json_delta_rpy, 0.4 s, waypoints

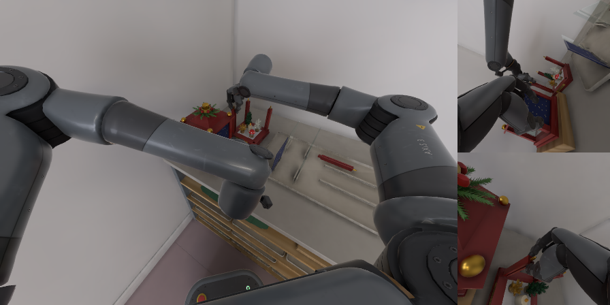R 725 -155 157, 7 -6 -100, 91 41 4, 2, tips 17 34 123, 25 61 125, 6 45 63, -14 43 56. L 456 -85 146, 61 21 -76, -74 48 -46, 17, tips 17 -23 124, 25 -69 125, 6 -44 75, -13 -40 67. Base. Camera 128 -15 516, 68 -13 -72, -18 -98 0

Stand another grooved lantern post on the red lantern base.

{"right": {"position": {"x": 1.5, "y": 1.4, "z": -2.0}, "rotation": {"roll": -0.1, "pitch": 0.2, "yaw": 0.0}, "grip": 0.00, "thumb": {"thumb_x": 3.0, "thumb_y": 7.9, "thumb_z": -2.0}, "index": {"index_x": -1.0, "index_y": -8.4, "index_z": -3.2}, "middle": {"middle_x": 0.0, "middle_y": 0.0, "middle_z": -0.1}, "ring": {"ring_x": 0.1, "ring_y": 0.0, "ring_z": -0.1}}, "left": {"position": {"x": 0.5, "y": -0.1, "z": 0.0}, "thumb": {"thumb_x": 0.1, "thumb_y": -0.1, "thumb_z": -0.8}, "index": {"index_x": -0.2, "index_y": -0.2, "index_z": 0.0}, "middle": {"middle_x": 0.0, "middle_y": 0.0, "middle_z": 0.1}, "ring": {"ring_x": 0.0, "ring_y": 0.7, "ring_z": -0.4}}}
